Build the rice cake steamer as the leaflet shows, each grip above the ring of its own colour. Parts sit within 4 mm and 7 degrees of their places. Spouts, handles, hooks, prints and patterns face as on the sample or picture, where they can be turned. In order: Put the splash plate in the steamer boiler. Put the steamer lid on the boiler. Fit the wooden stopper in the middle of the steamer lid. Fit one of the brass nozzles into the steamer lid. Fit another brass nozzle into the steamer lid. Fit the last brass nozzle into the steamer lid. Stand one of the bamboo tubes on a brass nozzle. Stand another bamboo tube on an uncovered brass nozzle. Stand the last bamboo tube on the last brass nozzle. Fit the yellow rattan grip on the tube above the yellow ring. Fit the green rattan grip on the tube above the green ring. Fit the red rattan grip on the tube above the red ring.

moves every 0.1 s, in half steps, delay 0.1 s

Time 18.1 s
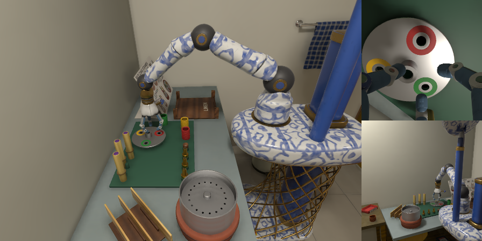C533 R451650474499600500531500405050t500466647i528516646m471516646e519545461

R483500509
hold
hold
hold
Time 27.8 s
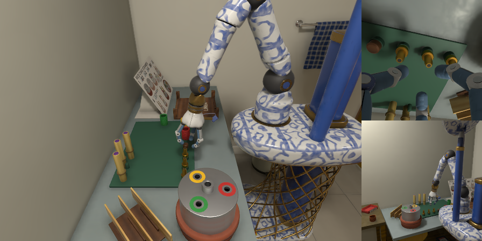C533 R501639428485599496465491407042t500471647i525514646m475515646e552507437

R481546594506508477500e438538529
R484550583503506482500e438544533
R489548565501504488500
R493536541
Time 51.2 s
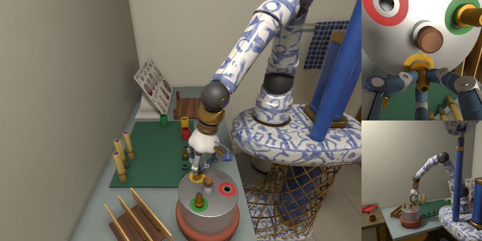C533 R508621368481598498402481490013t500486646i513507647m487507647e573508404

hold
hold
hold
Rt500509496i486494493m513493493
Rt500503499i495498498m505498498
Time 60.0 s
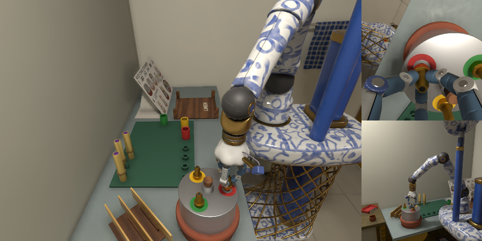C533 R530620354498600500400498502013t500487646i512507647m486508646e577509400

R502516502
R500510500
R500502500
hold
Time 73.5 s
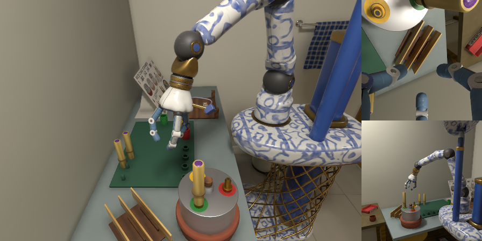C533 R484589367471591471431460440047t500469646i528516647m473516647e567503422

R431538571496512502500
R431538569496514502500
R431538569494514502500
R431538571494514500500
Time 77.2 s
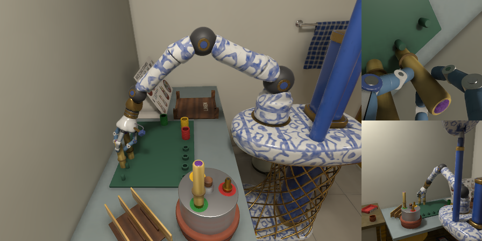C533 R427642425459587471417452472026t500480646i519510646m481510646e519541442

R498496502i482491492
R498492502i482492492
R500484500i482493492m518492491
R502472500
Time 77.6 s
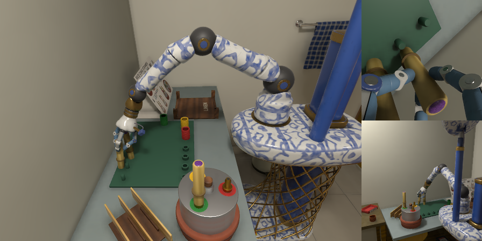C533 R427640425459587471417452472024t500481645i519509646m481509647e520540442

R500444500e517472485
R504418498
R521414484500498498500
R540426473502496498500
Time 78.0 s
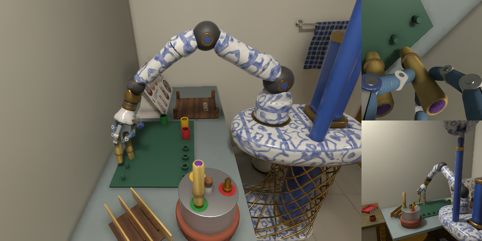C533 R428627425459586471417451472024t500481645i519509646m481509647e525532439

R561440457504490498500
R578450446504486498500t500510496i481494492m519492491
R586456441504482498500
R588456439504482496500
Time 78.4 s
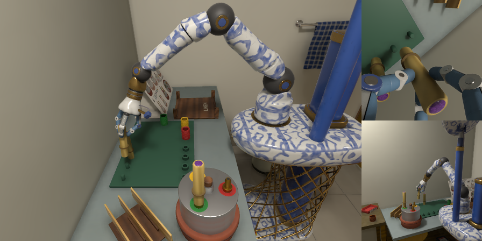C533 R442615415462587470419453464024t500481645i518510647m481509647e537518435

R588456439504482496500
R588458439506480496500
R588458439506480496500
R586458439504482496500
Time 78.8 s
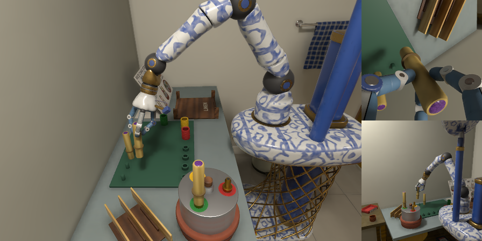C533 R461606402468589468424456452024t500481645i518510647m481510647e552508432

R584456442504482494500
R586456441504480494500t500509496i481493491m520493490
R586456439504480496500
R586458439504482496500
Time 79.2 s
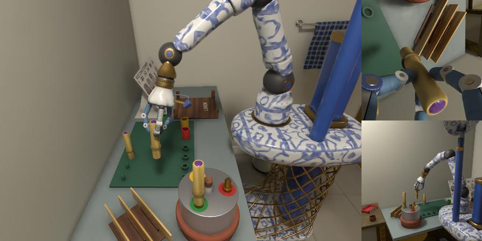C533 R479597390475591467430459441024t500481645i518510647m481510647e565502431

R586458439506482494500
R586460439506482494500
R582468442504484496500
R578476446502488496500
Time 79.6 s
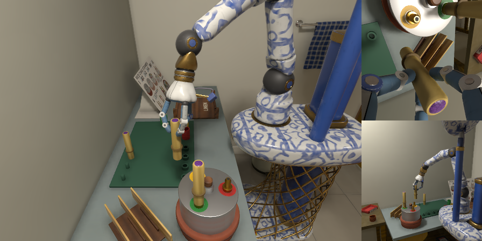C533 R498588377482593467437463432024t500481645i518510647m481510647e576499432

R559486459
R536492475500496498500i481494490m520493490
R515498489
hold
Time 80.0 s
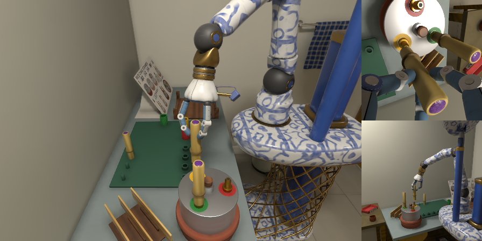C533 R509586369484593467440465429024t500482645i518510646m481510647e580498433

hold
hold
R500508502
R500520502
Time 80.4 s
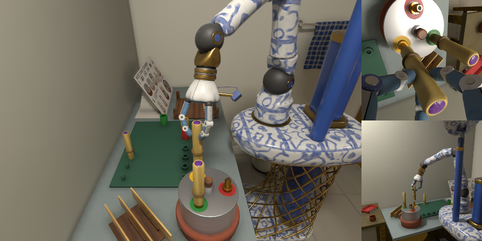C533 R509587369485593467440465429024t500482645i518510646m481510647e580498433

R500526500500500502500t500508497i481495492m521494490
R498526500
R500524500
R500526500
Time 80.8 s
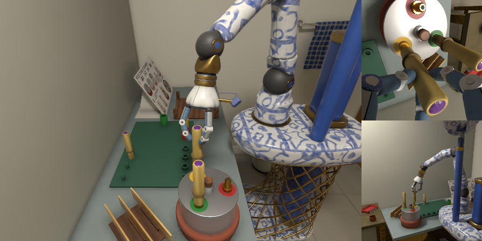C533 R509592369484593467440464428024t500482645i518511647m482511647e578498432

R500530500
R500530502
R500524502
R500518500
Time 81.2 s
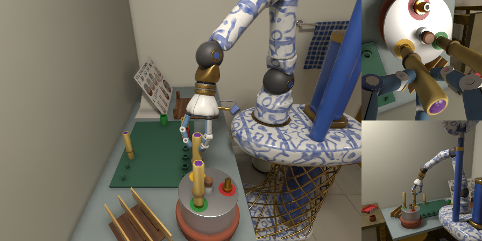C533 R509598369484593467440464429024t500482645i518511647m482511647e576499430

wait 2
R500502500t500505498i485495494m516494493
Rt500502499i495498498m506498498
Rt500499500i501500500m499500500
Ri501501500m499501500
R500502500t500498500i501501500m499501500
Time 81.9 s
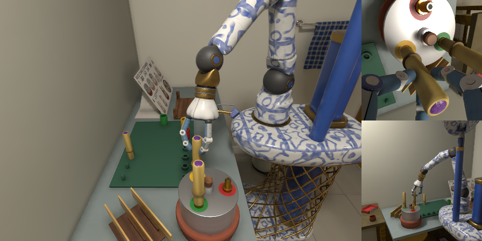C533 R509600369484593467440464429027t500481645i520512647m480512647e575499430

Rt500497500i501501500m499501500
Rt500496500i503502499m497502499
hold
Rt500497501i502501500m498501500
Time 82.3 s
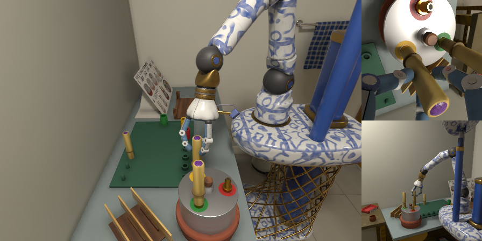C533 R509600369484593467440464428033t500478645i522513647m478513647e575499430

Rt500497501m499500500
R500498500t500495501i502501500m497501500
R500488500t500493501i504502500m496502500
R500472500t500494500
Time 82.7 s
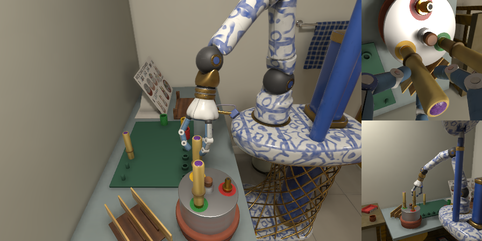C533 R509599369484593467440464429041t500472647i525515647m475515647e576499430

R500444500
R500424500
R498420502
R494430504
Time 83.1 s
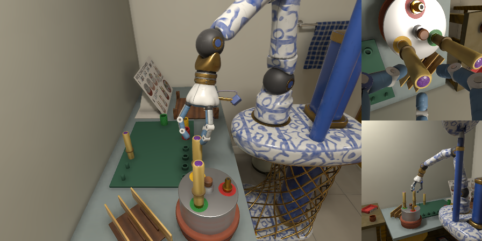C533 R509583369484593467440464429047t500468646i527516647m473516647e581498433

R481458515500502500500
R464488531500506502500
R447516548500512502500
R436532561500520504500
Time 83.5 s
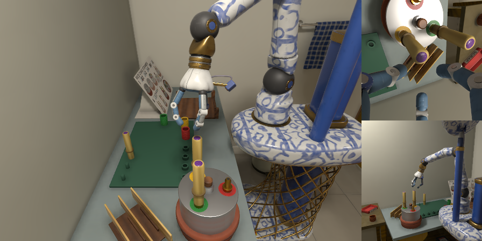C533 R500582377481593468436463433047t500468646i527516647m473516647e580498434

R431540565502524504500
R431542565502524506500
R431542563502524506500
R431542565500526506500
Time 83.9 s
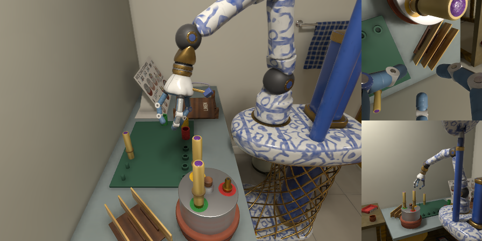C533 R486589390474592473427462443047t500468646i527516647m473516647e573500433

R429542566500526506500e459512487
R429542566502524506500
R431542565503524508500
R431542565501526508500
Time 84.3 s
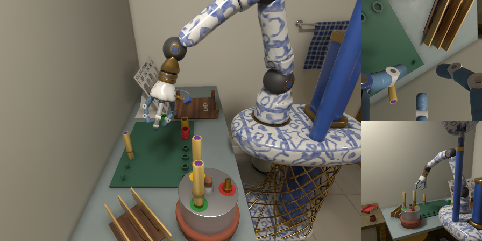C533 R471599404466591479419460457047t500468646i527516647m473516647e562503431

R431542565501526508500
R429542566500524506500
R429542566498524506500
R429542564499526508500
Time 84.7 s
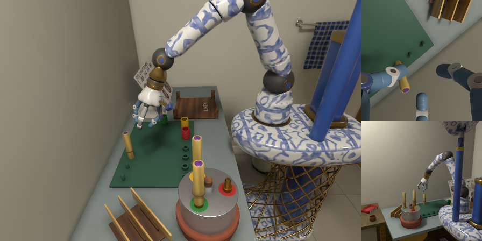C533 R455608418459590485414456472047t500468646i527516647m473516647e550509431

R431542563501526508500
R431542563501524508500
R432540559498520506500
R440534553498514504500
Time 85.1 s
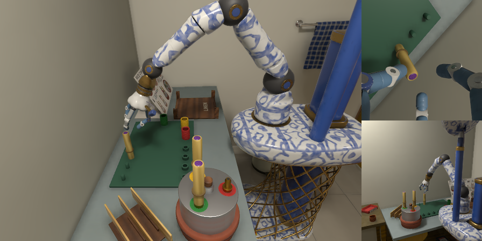C533 R440617432453588493413453487047t500468646i527516647m473516647e538518432

R457524539500508504500
R474514524
R489506511
hold
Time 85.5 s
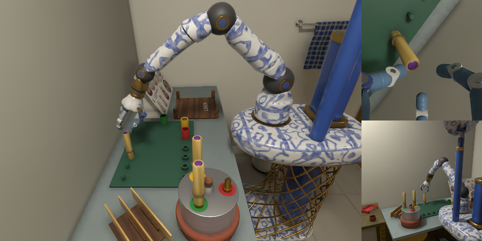C533 R434620438452587494413451490047t500468646i527516647m473516647e532523435

hold
hold
hold
R498514500
R498530502
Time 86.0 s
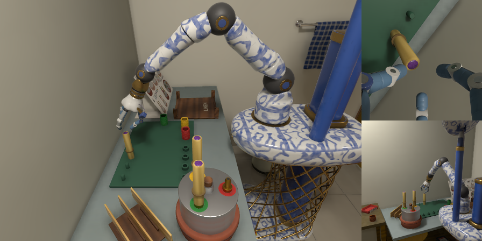C533 R433621438451587494413451490047t500468646i527516647m473516647e532523435

R498552502
R500566500498502500500
R502570500
R502562500500500500500t500502500i497498500m503498500
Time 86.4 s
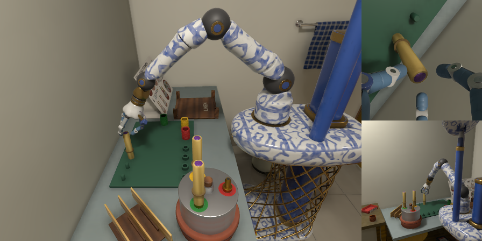C533 R433634438452587494413451491047t500468646i527516647m473516647e527529437

R502546502t500504500i495497500m505497500
R500528500t500504500
R500514500t500504501i495497500m505497500
Rt500504501i495497500m505497500
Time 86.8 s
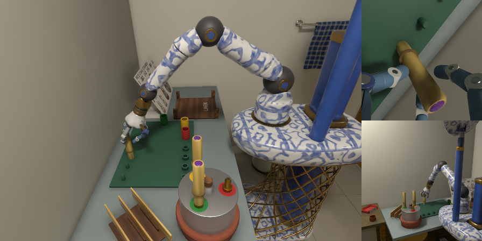C533 R433641439452587495413451491038t500472646i523513647m477513647e524533438

Rt500505500i495497500m505497500
Rt500506500i495497500m505497500
Rt500504500i499499500m501499500
Rt500505498i493496497m507496497
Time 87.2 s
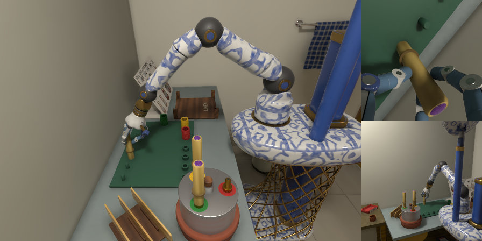C533 R433642438452587495413451491029t500477647i519511648m481511648e524533438

Rt500510495i486492492m514492492
Rt500513494i482490490m518489490
R500498502
R500496502
